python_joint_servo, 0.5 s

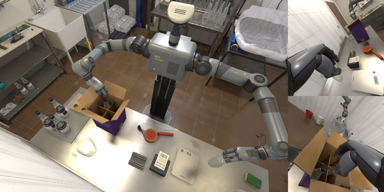R joints -13 67 25 120 111 -87 -55, 406 -352 372, 2 8 -100, 22 97 9, 40, tips 17 19 123, 26 75 125, 6 75 124, -13 40 67. L joints 17 95 -24 71 157 -78 -90, 486 505 379, 17 -33 -93, -42 83 -37, 20, tips 17 -28 124, 25 -65 125, 6 -65 125, -14 -66 121. Torso joints 857. Base. Camera 841 112 1195, -53 -19 -83, -39 92 4
right.servo_j([-0.224, 1.167, 0.432, 2.102, 1.943, -1.523, -0.951])
right.gripper.move(0.040)
right.move_thumb(0.017, 0.019, 0.123)
right.move_index(0.026, 0.075, 0.125)
right.move_middle(0.006, 0.075, 0.124)
right.move_ring(-0.013, 0.040, 0.067)
left.servo_j([0.292, 1.657, -0.424, 1.233, 2.743, -1.366, -1.565])
left.gripper.move(0.020)
left.move_thumb(0.017, -0.028, 0.124)
left.move_index(0.025, -0.065, 0.125)
left.move_middle(0.006, -0.065, 0.125)
left.move_ring(-0.014, -0.066, 0.121)
torso.move(0.857)
base.move(0.000, 0.000, 0.000)

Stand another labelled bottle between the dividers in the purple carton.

right.servo_j([-0.238, 1.204, 0.612, 2.055, 1.935, -1.482, -0.746])
right.gripper.move(0.044)
right.move_thumb(0.017, 0.017, 0.123)
right.move_index(0.026, 0.077, 0.125)
right.move_middle(0.006, 0.077, 0.124)
left.servo_j([0.292, 1.658, -0.423, 1.233, 2.744, -1.366, -1.565])
left.move_index(0.025, -0.066, 0.126)
